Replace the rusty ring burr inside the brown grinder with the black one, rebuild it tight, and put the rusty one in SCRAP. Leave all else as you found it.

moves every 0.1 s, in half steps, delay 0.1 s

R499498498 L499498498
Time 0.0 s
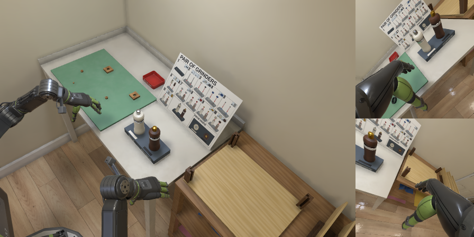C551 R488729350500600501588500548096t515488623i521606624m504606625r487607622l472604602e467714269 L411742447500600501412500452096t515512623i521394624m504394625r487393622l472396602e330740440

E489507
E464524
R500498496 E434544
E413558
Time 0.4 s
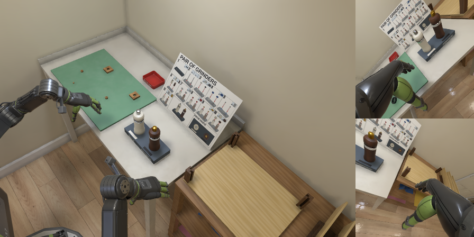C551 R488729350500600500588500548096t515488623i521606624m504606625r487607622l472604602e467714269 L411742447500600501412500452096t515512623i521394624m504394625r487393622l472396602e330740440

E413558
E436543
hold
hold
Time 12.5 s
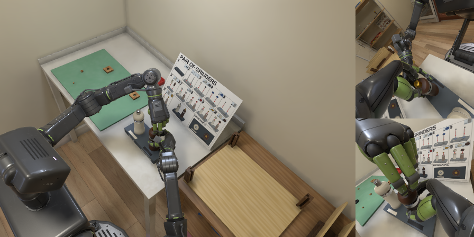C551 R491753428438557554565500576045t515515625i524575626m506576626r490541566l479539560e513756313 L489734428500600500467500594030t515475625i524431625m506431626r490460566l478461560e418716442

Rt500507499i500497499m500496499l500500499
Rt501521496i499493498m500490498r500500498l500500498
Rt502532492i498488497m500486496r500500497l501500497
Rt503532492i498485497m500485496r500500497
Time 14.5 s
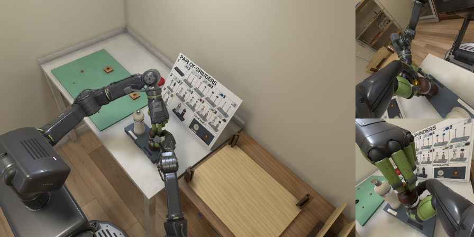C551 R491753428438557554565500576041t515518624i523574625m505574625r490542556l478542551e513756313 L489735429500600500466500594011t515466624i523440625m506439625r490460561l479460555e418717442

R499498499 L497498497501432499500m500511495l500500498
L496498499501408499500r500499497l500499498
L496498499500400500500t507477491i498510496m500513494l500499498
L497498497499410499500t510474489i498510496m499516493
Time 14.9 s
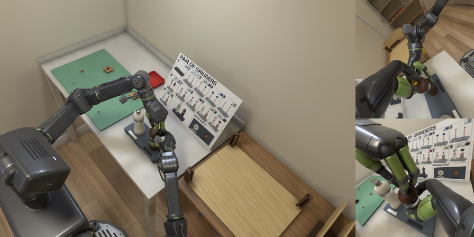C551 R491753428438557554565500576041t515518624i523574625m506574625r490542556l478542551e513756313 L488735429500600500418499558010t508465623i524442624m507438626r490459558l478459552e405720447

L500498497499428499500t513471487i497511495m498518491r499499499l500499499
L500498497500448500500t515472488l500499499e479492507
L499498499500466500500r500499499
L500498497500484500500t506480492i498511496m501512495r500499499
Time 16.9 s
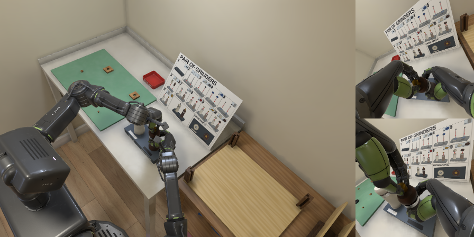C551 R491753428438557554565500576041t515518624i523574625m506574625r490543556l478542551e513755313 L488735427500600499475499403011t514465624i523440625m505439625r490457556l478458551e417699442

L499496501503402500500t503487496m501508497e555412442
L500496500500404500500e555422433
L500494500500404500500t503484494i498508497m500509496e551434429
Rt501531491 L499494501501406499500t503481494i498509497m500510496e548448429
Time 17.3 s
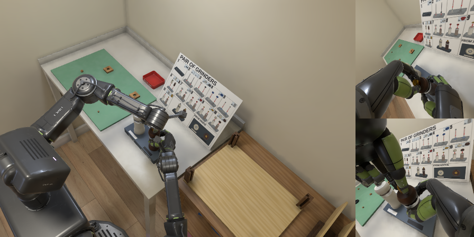C551 R491753428438557554565500576041t515518624i523574625m506574625r490543556l478542551e513756313 L489735427499600500545500411011t514466624i524441625m506439625r490457556l478458551e428682428

L497494500501418499500t503480493m499511495e541464436
L499492499500434497500e532482453
L499492499500456497500i497509496e522498474
L497492500501474499500e514504486
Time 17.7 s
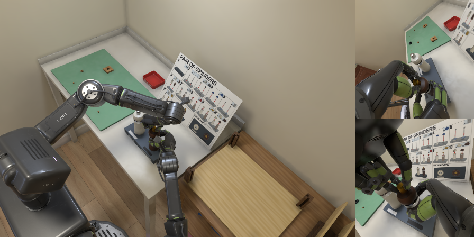C551 R491753428438557554565500576041t515518624i523574625m506574625r490543556l478542551e513755313 L489735427500600500582500443011t514466624i524441625m505439625r490457556l478458551e435677418

L496494499500490500500e509504495
Le504502499
L497494500500500500500
hold
Lt503486495i499507497m500508496
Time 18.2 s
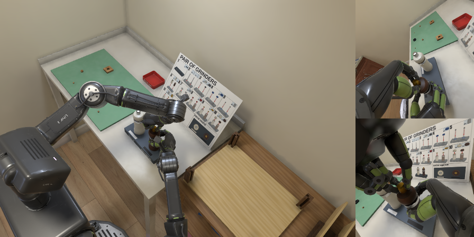C551 R491753428438557554565500576041t515518624i523574625m506574625r490543556l478542551e513755313 L489735428500600500585500447011t514466624i523440625m505440625r490457556l478458551e436677418

L499496499500504500500t501495499i500503499m500503499
L500496500500510500500t500501500i500499500m500499500
L499496501500528500500t500503500i500497500m500497500
L497496500500550500500t500504500i500495500m500495500
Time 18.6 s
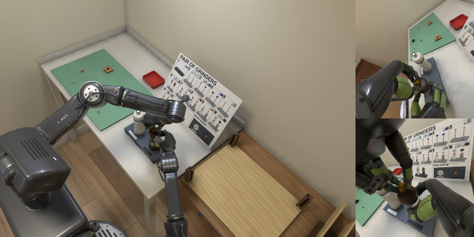C551 R491753428438557554565500576041t515518624i523574625m506574625r490543556l478542551e513755313 L489735428500600500579500439016t515469625i524439625m505438625r490457556l478458551e435676418

L496498499500578500500t500507500i500492501m500493500r500502504l500502504e460468522
L497498497499600501500t500506500i500495501m501495500r500501503l500501503
L497498497499610501500t500503500r500502506l501502505
L497500500500610500500m501500500r500501504l501500503e426482547
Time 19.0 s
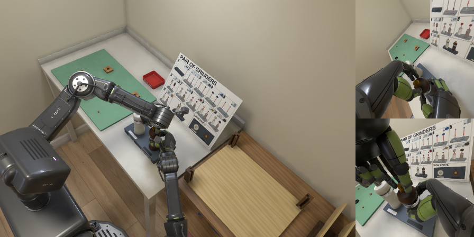C551 R491753428438557554565500576041t515518624i523574625m505574625r490543556l478542551e513755313 L489735427500600500523500403029t515475625i524432626m506431625r490459560l478460555e423670425

L497500500500610500500l500500503
L496500499499610501500r500500502l500500502
L496498499499610501500r500500502e413522556
L496500499500608500500r500500502l500500502
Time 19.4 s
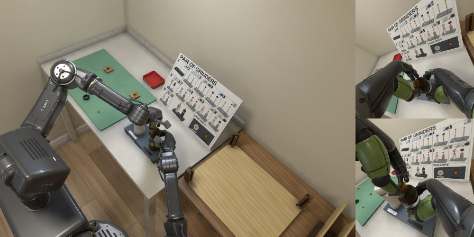C551 R491753428438557554565500576041t515518624i523574625m505574625r490543556l478542551e513756313 L489735428499600500445499416028t515475625i524432626m506432625r490460564l478460558e405671436

L497498497499604499500r500500502
L497500500497600500500r500500502l501500501e438546540
L499500501499594501500
L500500500499588499500
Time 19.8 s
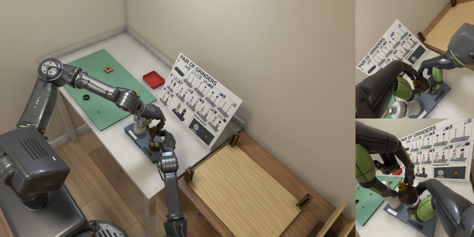C551 R491753428438557554565500576041t515518624i523574625m505574625r490543556l478542551e513755313 L488735428499600501403499476028t515475625i524432626m506432625r490460566l479460559e392680445

L501500499499584499500l500501500e491566525
Ri499485497m500483494 L500498500500586500500e514584523
L500500500499588501500e534598518
L500502500499594501500e552588505
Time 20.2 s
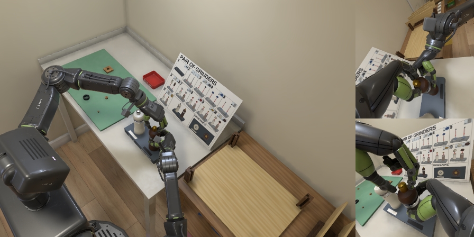C551 R491753428438557554565500576041t515518624i524574625m506574625r490543556l478542551e513755313 L488734428500600500407500538028t515475625i524432626m506432625r490460566l479461559e394696450

L500500497499604501500
L500498497500598500500
L501496496500580500500
L499498496500556500500
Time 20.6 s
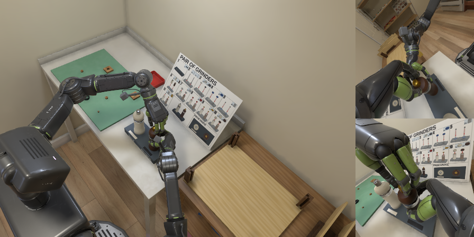C551 R491753428438557554565500576041t515518624i524574625m506574625r490543556l478542551e513755313 L488735428500600500447500585028t515475625i524432626m506432625r490460566l479461559e405704448

L497498497500534500500
L499498499503516500500
L499496499503506500500
hold
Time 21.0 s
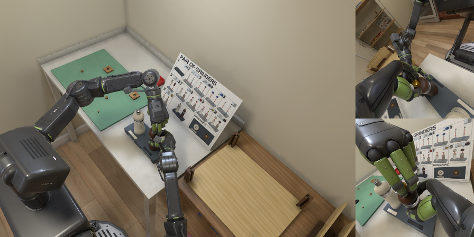C551 R491753428438557554565500576041t515518624i524574625m506574625r490543556l478542551e513755313 L488735428500600500467500594028t515475625i524432626m506432625r490460566l479461559e413705445

L500498497
Lt500498500i500502500m500501500
L500498497500498500500t500494500i500506500m500505500
L500498497500496500500i500506500
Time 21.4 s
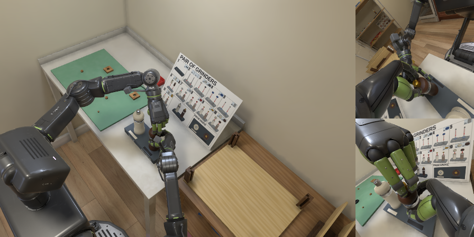C551 R491753428438557554565500576041t515518624i524574625m506574625r490543556l478542551e513755313 L489735428500600500467500594024t515473625i524434626m506433625r490460566l479461559e413704445

L501498499500494500500t500495500i500506500m500505500
L500498500500490500500t500495500i500506500m500505500
L499498499500476500500t500500499m500505500
L497498497500458500500i499501500m500505500e460494516
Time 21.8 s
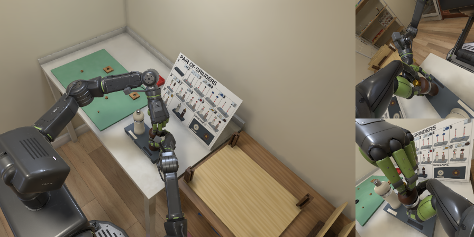C551 R491753428438557554565500576041t515518624i524574625m506574625r490543556l478542551e513755313 L489735428500600500458500591015t514470625i525440626m506439626r490460566l479461559e411705446

L499500499500432500500t501492498i499505498m500502499
L497498500501408499500t503482495i498508497m499504497r500500497l500499498
L497498500501398499500t504475492i498511496m499508495l501500497
L497498497500402497500i498512496m499510495r500500497l501500497e449468508
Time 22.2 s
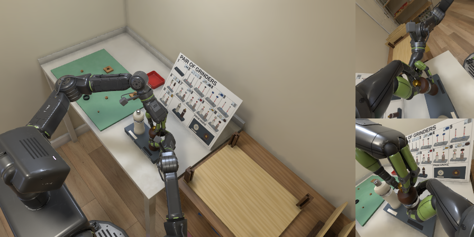C551 R491753428438557554565500576041t515518624i524574625m506574625r490543556l478542551e513755313 L488735428499600501414499550013t514468624i524441626m506440625r490460564l479461558e397702450

L499498496500408497500r500500497l501499498
L499496496500408500500r500500497l500500498
L500498497500408500500r500500497l500500498
L500498497500404500500
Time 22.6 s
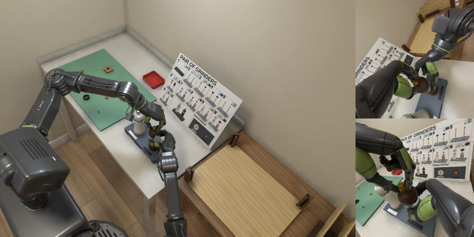C551 R491753428438557554565500576041t515518624i524574625m506574625r490543556l478542551e513756313 L488735428499600500401500485012t514467624i525441626m506440625r490460560l479461555e393694449

L500498497500398500500r500499497l500499498
L500498497501392499500
L501496496501392499500
L500496497501390501500i497513495r499499498l500499498
